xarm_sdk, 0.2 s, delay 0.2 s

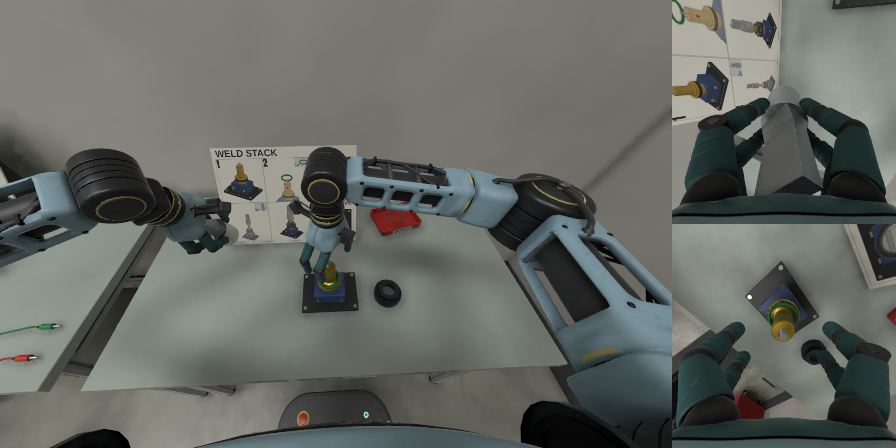R 403 0 180, 0 0 -100, 79 -62 0, 80, tips 19 -48 131, 19 48 131, -19 48 131, -19 -48 131. L 451 241 233, 44 -6 -90, -90 -5 -43, 29, tips 19 23 131, 19 -22 131, -19 -22 131, -19 23 131. Base. Camera 132 -2 606, 66 -3 -75, -5 -100 0
right.set_servo_cartesian([402.9, 0.0, 180.3, -179.9, -0.2, 51.8])
right.set_gripper_position(611)
right.move_thumb(19.0, -48.3, 130.9)
right.move_index(18.6, 48.2, 131.1)
right.move_middle(-18.6, 47.5, 131.0)
right.move_ring(-18.6, -48.3, 130.9)
left.set_servo_cartesian([451.3, 241.2, 233.2, -154.3, -4.6, -88.8])
left.set_gripper_position(221)
left.move_thumb(18.9, 23.1, 130.5)
left.move_index(18.6, -22.2, 130.6)
left.move_middle(-18.6, -21.9, 130.5)
left.move_ring(-18.6, 23.1, 130.8)
base.move(0.0, 0.0, 0.0)

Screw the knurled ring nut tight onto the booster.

right.set_servo_cartesian([400.7, -27.2, 180.9, -179.9, -0.1, 75.8])
right.set_gripper_position(612)
right.move_thumb(19.0, -48.3, 130.8)
right.move_index(18.6, 48.8, 131.3)
right.move_middle(-18.6, 47.1, 131.4)
right.move_ring(-18.6, -48.4, 130.8)
left.set_servo_cartesian([450.9, 241.3, 234.4, -154.2, -4.6, -88.8])
left.set_gripper_position(108)
left.move_thumb(17.4, -3.2, 120.2)
left.move_index(19.6, 17.9, 106.6)
left.move_middle(-17.6, 16.1, 109.5)
left.move_ring(-17.6, -17.9, 105.8)
